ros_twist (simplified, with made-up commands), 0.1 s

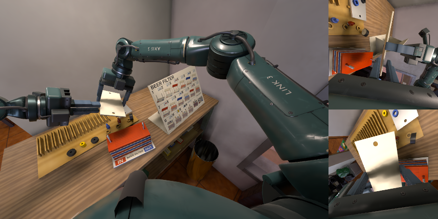R 512 117 226, -11 49 -86, 19 -84 -51, 87. L 454 160 247, 43 -77 -48, 8 -50 86, 17. Base. Camera 111 -18 504, 73 -16 -67, -21 -98 0

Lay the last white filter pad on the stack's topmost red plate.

right_twist: {linear: {x: -0.027, y: -0.011, z: -0.020}, angular: {x: -0.09, y: -0.21, z: 0.58}}
right_gripper: {position: 0.079}
left_twist: {linear: {x: -0.023, y: 0.043, z: 0.009}, angular: {x: 0.04, y: -0.46, z: -0.48}}
left_gripper: {position: 0.017}
cmd_vel: {linear: {x: 0.000, y: 0.000}, angular: {z: 0.00}}
